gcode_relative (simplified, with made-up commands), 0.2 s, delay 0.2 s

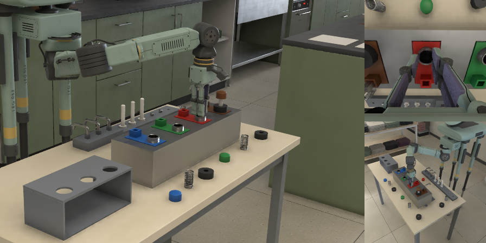R 735 116 154, 0 0 -100, 0 -100 0, 26. Base. Camera 1713 -1509 753, -51 80 -32, 83 56 5

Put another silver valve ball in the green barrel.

G91 G1 X-1.4 Y0.4 Z11.0
